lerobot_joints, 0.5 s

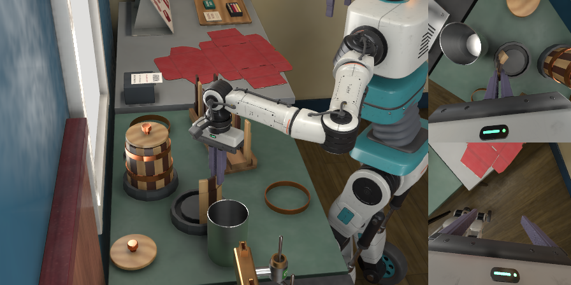R joints -17 130 24 114 -54 77 -145, 381 -318 321, 0 0 -100, 0 -100 0, 128. L joints 108 116 -105 106 83 -94 87, 230 597 161, 0 0 -100, 99 11 0, 7. Torso joints 380. Base. Camera -516 1555 1130, 51 -64 -57, -78 -62 0
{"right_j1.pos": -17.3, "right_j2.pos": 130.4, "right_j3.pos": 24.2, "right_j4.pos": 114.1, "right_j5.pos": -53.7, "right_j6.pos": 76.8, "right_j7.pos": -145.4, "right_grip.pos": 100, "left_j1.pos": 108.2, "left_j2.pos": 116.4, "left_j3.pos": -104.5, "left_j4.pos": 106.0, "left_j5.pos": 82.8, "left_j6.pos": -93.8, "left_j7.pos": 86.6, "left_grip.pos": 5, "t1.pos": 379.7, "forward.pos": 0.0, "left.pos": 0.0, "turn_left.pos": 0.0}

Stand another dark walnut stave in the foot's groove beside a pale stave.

{"right_j1.pos": -17.3, "right_j2.pos": 130.4, "right_j3.pos": 24.2, "right_j4.pos": 114.1, "right_j5.pos": -53.7, "right_j6.pos": 76.8, "right_j7.pos": -145.4, "right_grip.pos": 100, "left_j1.pos": 108.2, "left_j2.pos": 116.4, "left_j3.pos": -104.3, "left_j4.pos": 106.0, "left_j5.pos": 82.9, "left_j6.pos": -94.0, "left_j7.pos": 86.6, "left_grip.pos": 23, "t1.pos": 379.8, "forward.pos": -0.1, "left.pos": 0.0, "turn_left.pos": 0.0}
